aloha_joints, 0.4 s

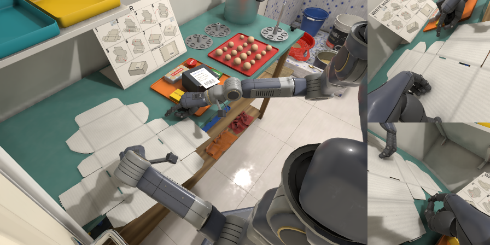R joints 68 38 -102 89 39 -23 -2, 530 -119 818, 32 20 -93, 79 49 38, 0, tips 33 78 94, 29 110 122, 5 40 64, -10 37 59, -22 37 54. L joints 1 15 6 93 25 -82 -46, 494 161 837, 1 0 -100, -76 65 -1, 60, tips 15 -9 124, 21 -83 125, 4 -84 125, -12 -84 122, -28 -86 109. Torso joints 605. Base. Camera 162 411 1544, 36 -54 -76, -82 -58 2
[0.020, 0.259, 0.111, 1.628, 0.444, -1.423, -0.801, 0.62, 0.015, -0.009, 0.124, 0.021, -0.083, 0.125, 0.004, -0.084, 0.125, -0.012, -0.084, 0.122, -0.028, -0.086, 0.109, 1.188, 0.667, -1.780, 1.559, 0.689, -0.399, -0.039, 0.00, 0.033, 0.078, 0.094, 0.029, 0.110, 0.122, 0.005, 0.040, 0.064, -0.010, 0.037, 0.059, -0.022, 0.037, 0.054, 0.605, 0.000, 0.000, 0.000]

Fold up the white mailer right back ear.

[0.021, 0.250, 0.113, 1.611, 0.449, -1.405, -0.813, 0.58, 0.014, -0.014, 0.125, 0.021, -0.084, 0.125, 0.004, -0.084, 0.125, -0.012, -0.084, 0.122, -0.028, -0.086, 0.109, 1.175, 0.668, -1.771, 1.551, 0.691, -0.400, -0.038, 0.00, 0.033, 0.078, 0.095, 0.029, 0.110, 0.122, 0.005, 0.040, 0.064, -0.010, 0.038, 0.059, -0.022, 0.037, 0.055, 0.604, 0.000, 0.000, 0.000]
